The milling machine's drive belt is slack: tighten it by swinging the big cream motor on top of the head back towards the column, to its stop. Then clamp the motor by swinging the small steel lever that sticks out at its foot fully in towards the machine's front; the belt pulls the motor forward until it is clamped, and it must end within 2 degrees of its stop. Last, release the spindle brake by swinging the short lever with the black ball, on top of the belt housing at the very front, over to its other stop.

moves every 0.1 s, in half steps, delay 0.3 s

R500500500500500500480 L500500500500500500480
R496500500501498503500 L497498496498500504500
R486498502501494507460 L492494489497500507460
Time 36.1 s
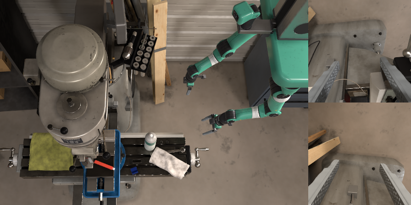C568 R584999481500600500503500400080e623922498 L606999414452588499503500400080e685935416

R468496503505486518500 L481484475490502517500
R447492504506478529460 L468470461482504529460
R428484504510470540500 L457454447472506540472
R411472502512462550460 L449436439466508548467
R405458500516458556460 L446420437460510552500
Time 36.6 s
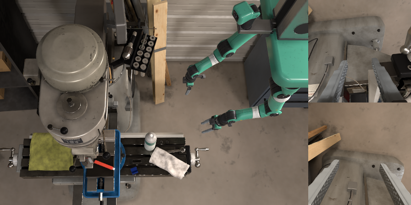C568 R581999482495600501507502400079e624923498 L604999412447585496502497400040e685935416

R404446497516456560460 L447408440458512553500
R410434495518458561471 L445398448456514552500
R414422495518458561500 L442390453456514552500
R421412494518460561500 L438380458454514551500
R430404494520460560500 L435374463452514550500
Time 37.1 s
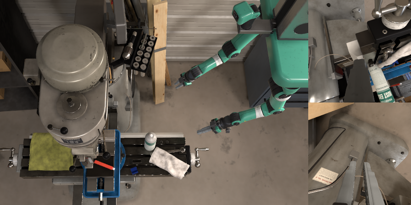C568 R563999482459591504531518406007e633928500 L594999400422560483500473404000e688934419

R437396493520460560500 L431368468449516547500
R444388492522460561500 L429364471449516547500
R451380491522460561500 L430360476448518544500
R459374488525462560500 L429358482448518544500
R466366484525462560500 L429356487448518544500
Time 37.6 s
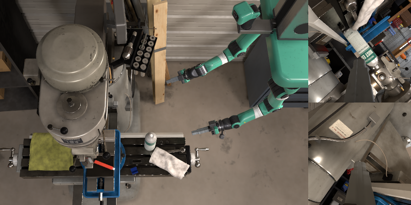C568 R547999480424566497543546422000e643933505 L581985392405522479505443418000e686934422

R469360481527464561500 L430354489448520544500
R472352480527464561500 L433352493449520543500
R476348480528464562500 L435350496447520542500
R479342479529466560500 L440350501446520539500
R482338478531466561500 L444350502446520541500
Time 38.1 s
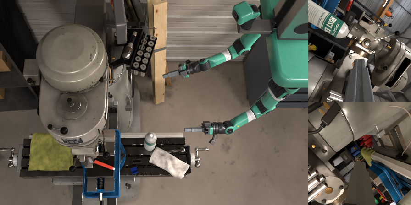C568 R539973477406530482535575444000e651935509 L566955389402485491518420442000e676936420

R485334475531468561500 L449352505445520538500
R488332474534468560500 L453352507445520538500
R490330473534470560500 L456352510444520535500
R490332473536472559500 L459352512442520535500
R493334472536472559500 L463352514443518533500
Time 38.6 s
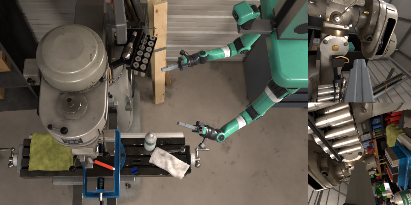C568 R535942472408496461509595469000e651935511 L554924389410459516536411472000e661936411

R495336473539474558500 L466354515441518532500
R497338472539474558500 L471354515442516530500
R499340473542474557500 L474354517440516529500
R503342475544476556500 L480354519438514528500
R507342477545478554500 L484354521436512528500
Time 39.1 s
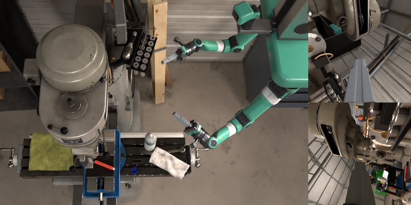C568 R534907466424474440472596493000e642933512 L546893392426452547555417502000e643931398

R508344477548480553500 L488354521437510526500
R510344478549480551500 L492356523438506524500
R514346480551482551500 L496356522438504524500
R520346481551484551500 L499358526439502522500
R524348482554488550500 L502358525439498522500
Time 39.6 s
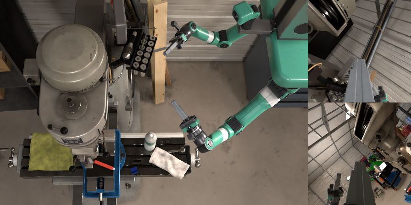C568 R534874461447472420437576514000e622923513 L542863396440466572572437530000e624914383

R526348486555492548500 L505358527440496520500
R529348489556496546500 L510358527442492519500
R535350492555498543500 L514360526443490518500
R539356496552500540500 L519368525449486516500
R542370500546502535500 L522380524456486515500
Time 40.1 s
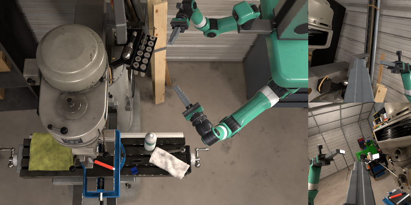C568 R539843457463490408414540530000e600900516 L542834401443492582579468552000e610887373

R539396503536504528500 L522404519465488513500
R530426503524504520500 L517432515476492509500
R519458502515504511500 L512460508486494507500
R508480502
hold
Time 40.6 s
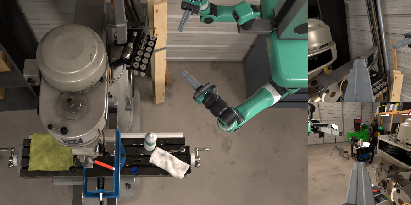C568 R546816457462512408408505539000e589867515 L546809406436512576576496565000e605857371

R500498500
L500500500
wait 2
B502504497
B505511493
R500500500 B509520487
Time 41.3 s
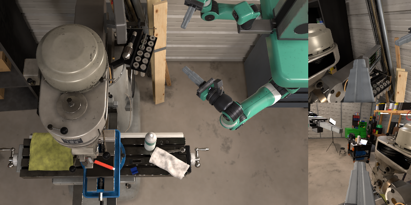C568 R548812457460514409408500540000e589860515 L547805406434514574575500566000e606852371

B513529482
B517536477
B520543472
B523549468
B526555464
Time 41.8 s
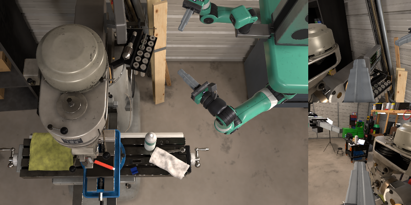C568 R544812453457514411410500544000e587860510 L541805403437514576577500564000e600852366

B529559461
B531563458
B532566457
B533569455
B534570454
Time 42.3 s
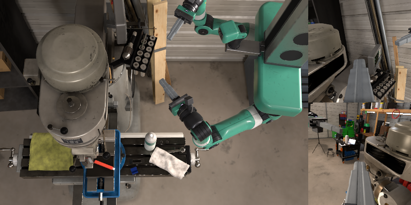C568 R531812442447514417416500554000e581860494 L522805392447514583584500554000e578852350

B534570454
B534568455
B533567456
B532564458
B529561460
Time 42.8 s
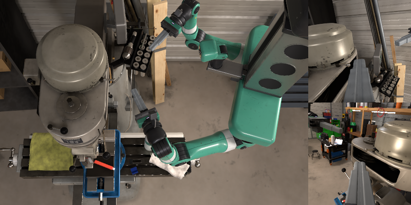C568 R512812429434514426425500566000e570860473 L495805381460514591592500540000e544852331

B527556463
B524551466
B521545471
B518538475
B514531480
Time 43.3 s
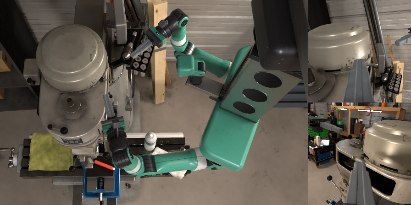C568 R493812420425514436435500576000e556860456 L470805375473514595596500527000e511852319

B511524484
B507516490
hold
hold
hold
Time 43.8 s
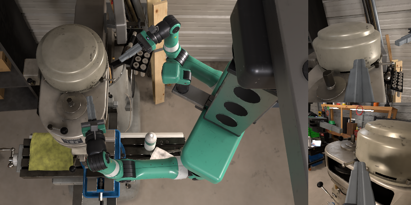C568 R483812417420514442441500581000e548860447 L456805374481514597598500520000e491852314

R491502487 L501504508500502500500 B500501500
R481504472 L500508518500506500500
R465508449 L499514534500512500500
R454510434 L501518548500514500500
R444510423500498500500 L502520558500516500500
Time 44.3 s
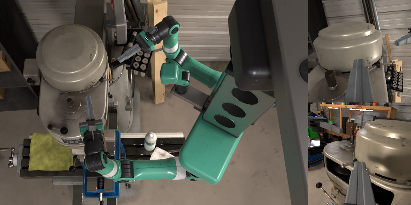C568 R482812416420514442441500581000e547860446 L456805374481514597598500519000e489852314

R442510419 L502520560500516500500
R443510431 L499516554500512500500
R449510449 L498510544500508500500
R460508480 L499504532
R472502505 L500500526
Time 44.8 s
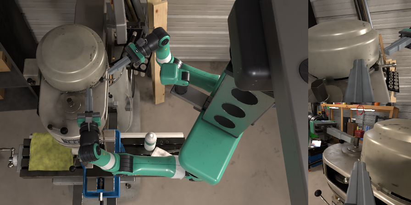C568 R472814402420514441441500580000e541861434 L456809384492514599600500508000e488853320

R486500521 L504500524
R497498528 L506500524
R503500530 L508500523
R503500534 L510500525
R502502538500502500500 L513500529
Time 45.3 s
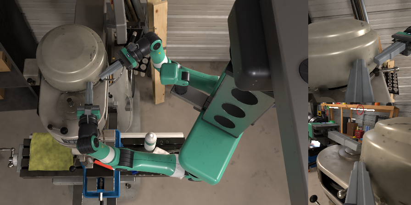C568 R465815399421514441440500580000e539860429 L456810391494514599600500506000e488853325

R500502538 L511500527
R497502536 L508500525
R495500535 L506500524
R493500531 L504500520
R491502527 L502500516
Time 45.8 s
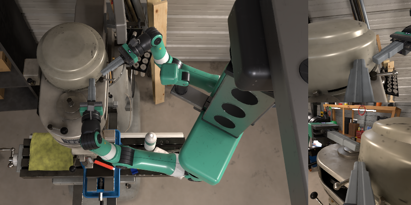C568 R466815403422514439439500579000e541859433 L458810395494514599600500506000e489854328

L499500512
hold
hold
hold
hold
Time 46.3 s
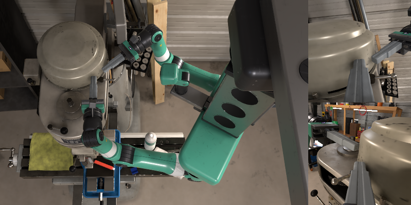C568 R467815406423514438438500578000e542859435 L459810397494514599600500506000e489854330

R488500523 L499500514
R487500527 L500500518
hold
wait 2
R497500512 L499500514
R510500503
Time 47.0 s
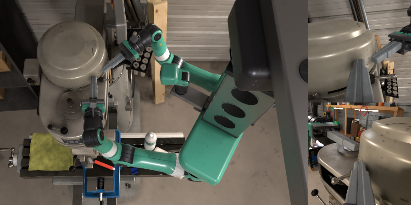C568 R467815406423514437437500577000e542858436 L459810397493514599600500507000e489855330

R535504505502504498500 L499500512
R559510508504494496500
R574518515505484493500
R576524517505480493500
R552528495505480493500
R523528470504482496500
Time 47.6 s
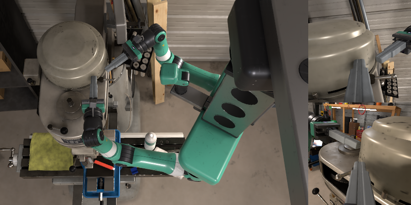C568 R472815407422515439438500578000e542860437 L459810397494514599600500507000e489855330

R497524450504488496500
R487518447502496498500
R483512453502506498500
R484506457500512500500
R482502462500518500500
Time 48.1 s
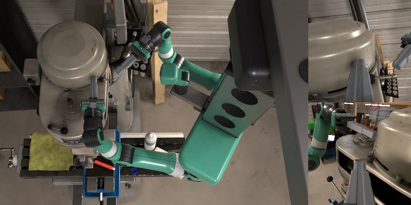C568 R481821405431520430429500570000e544863440 L459810397493514599600500507000e489855330

R478502462500520500500
R474500464500524500500
R473500468500524500500
R471500473500522500500
R472500479500518500500
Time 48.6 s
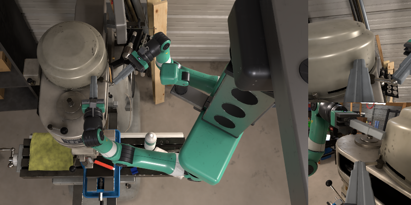C568 R478822396426521436435500576000e540866431 L459810397493514599600500507000e489855330

R470500483500514500500
R466500485500510500500
R465502487500508500500
R463502490500508500500
R469502493
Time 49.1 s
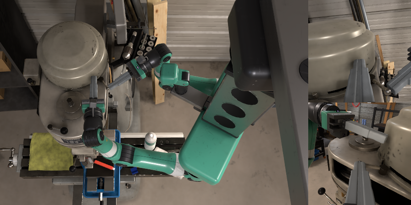C568 R473822390417521448447500585000e538867422 L459810397493514599600500507000e489855330

R476502496
hold
hold
R488500503 L502498496
R499498510 L502496474500500500500
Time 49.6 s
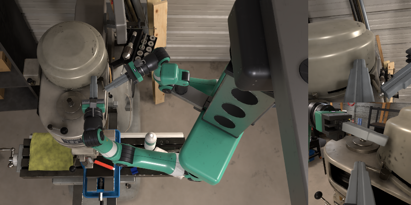C568 R470822389415521451450500587000e537866418 L459810397493514599600500507000e489855330

R516494521 L498496436498492498500
R535490529500498502527 L494498398494482499500
R552486539498494502500 L490504374492472497500
R559486547498490502540 L487508365490464497500
R561486552498488502540 L483512361490460497500
R561486554498486502540 L479514363488456497500
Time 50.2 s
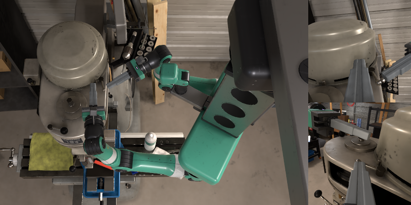C568 R473821392415521451450500587003e537866420 L459809386488515598599500512000e488855325

R557488553498486502540 L468520378487454495500
R553488549498486502527 L458528398485454493500
R544490540 L444536423485454493500
R533492531500492502500 L436542444487454491500
R524494520 L432544466487458493500
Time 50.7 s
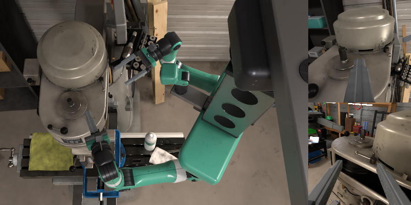C568 R485818403419518444443500582075e541865435 L454812359460524589591499541000e489856306

R517496514 L432542486489464493500
R513496511 L440536506494476497500
R511498509 L450528519
R511498509 L465516509
R511498507 L475508494
